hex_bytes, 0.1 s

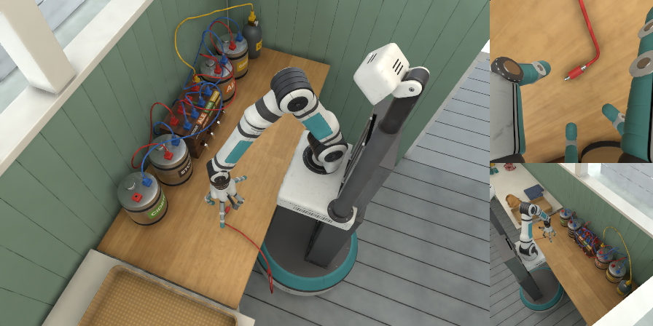R -79 1296 603, 7 100 2, -92 5 39, 93, tips 0 -55 146, 112 -36 130, 32 44 146, -32 44 146, -113 -37 129. Base. Camera 1395, 0 86 51, 100 0 0

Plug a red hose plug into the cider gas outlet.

7FE7FC7FE80080080068F8008178008008008007F97F1800800800800800800800800800800
